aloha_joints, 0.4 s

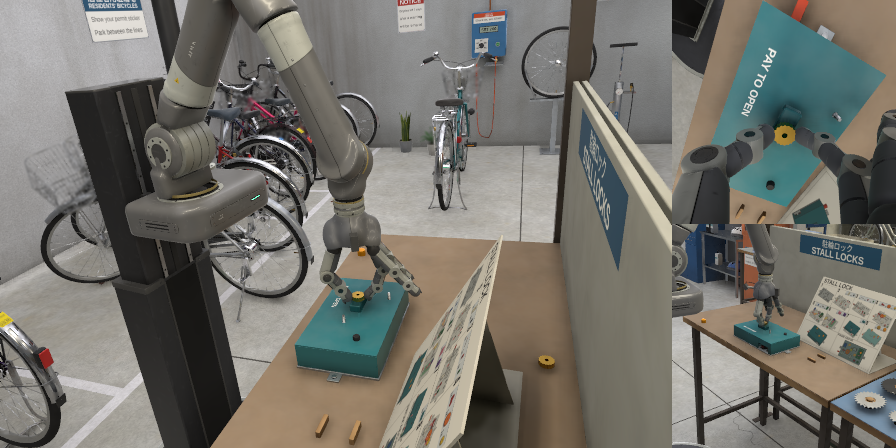R joints 0 27 1 130 -8 27 -37, 462 4 92, 0 0 -100, 85 53 0, 22, tips 0 -23 176, 30 112 167, 0 22 178, -30 114 166. Torso joints 851. Base. Camera 874 -759 599, -47 80 -38, 88 47 -10
[0.006, 0.470, 0.018, 2.265, -0.144, 0.472, -0.642, 0.14, 0.000, -0.023, 0.176, 0.030, 0.112, 0.167, 0.000, 0.022, 0.178, -0.030, 0.114, 0.166, 0.851, 0.000, 0.000, 0.000]

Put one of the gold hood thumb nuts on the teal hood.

[0.006, 0.464, 0.019, 2.266, -0.145, 0.478, -0.644, 0.04, 0.000, -0.019, 0.174, 0.030, 0.114, 0.166, 0.000, 0.016, 0.176, -0.030, 0.114, 0.166, 0.851, 0.000, 0.000, 0.000]
